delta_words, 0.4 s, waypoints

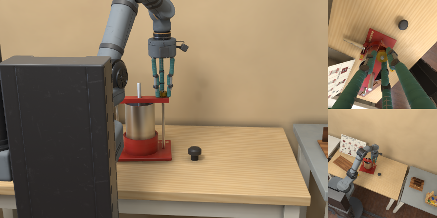R -10 481 1663, 0 100 0, 92 0 -39, 32. Base. Camera 723, 0 31 95, 100 1 0

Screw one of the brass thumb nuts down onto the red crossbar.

R tipaway 0 open 16 B500500500
